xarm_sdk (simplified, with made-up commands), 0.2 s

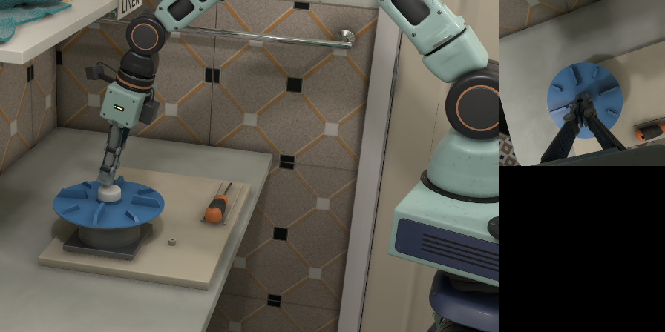R 628 164 151, 25 7 -97, 26 -97 0, 0. Base. Camera -207 1276 752, 41 -83 -38, -88 -47 7
arm.set_servo_cartesian([628.0, 164.4, 150.6, -179.9, -15.2, 15.1])
arm.set_gripper_position(0)
base.move(0.0, 0.0, 0.0)

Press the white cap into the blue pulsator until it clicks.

arm.set_servo_cartesian([628.0, 164.4, 145.6, -180.0, -15.2, 15.1])
base.move(-0.1, 0.0, 0.0)
